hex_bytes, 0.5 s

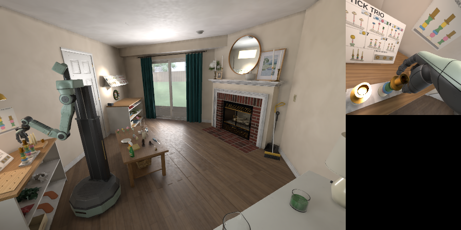R -1606 635 1385, 0 100 1, -97 0 24, 8, tips 0 36 149, 40 74 150, 8 54 84, -14 50 74. Base. Camera 853, -1 29 96, 100 4 0

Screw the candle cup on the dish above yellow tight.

800800800800800800FFF8C88847FD78A7657D5800800800800800800800800800
